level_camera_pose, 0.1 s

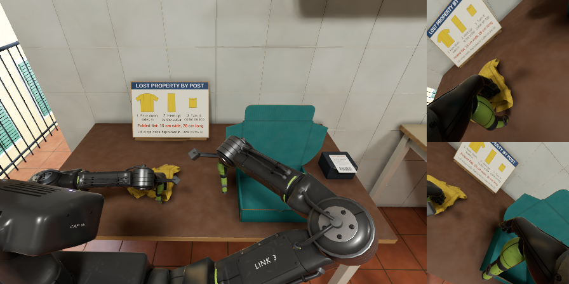R 33 569 566, 0 100 0, 2 0 100, 96, tips 15 -12 123, 21 106 124, 4 106 125, -13 107 122, -28 104 102. L -214 739 639, 0 100 0, -1 0 -100, 54, tips 15 -12 124, 21 -81 125, 4 -81 125, -12 -82 122, -28 -84 109. Base. Camera 1572, 0 60 80, 100 1 0
R508642391500600500502500600096t500500500i500500500m500500500r500500500l500500500 L446685410500600500499500400054t500500500i500500500m500500500r500500500l500500500 B500500500

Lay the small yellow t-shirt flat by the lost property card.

hold
